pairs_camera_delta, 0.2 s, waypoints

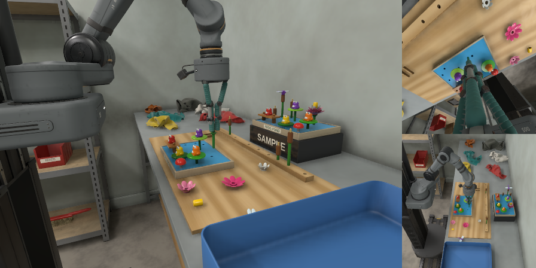R 38 -22 684, 5 96 27, 49 21 -85, 7. Base. Camera 279, -5 -96 -26

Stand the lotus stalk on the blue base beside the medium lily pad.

position x=-6 y=+13 z=-11 rotation rx=-0.5 ry=-0.3 rz=+0.4 grip=-2 | base forward=+0 left=+0 turn_left=+0.0
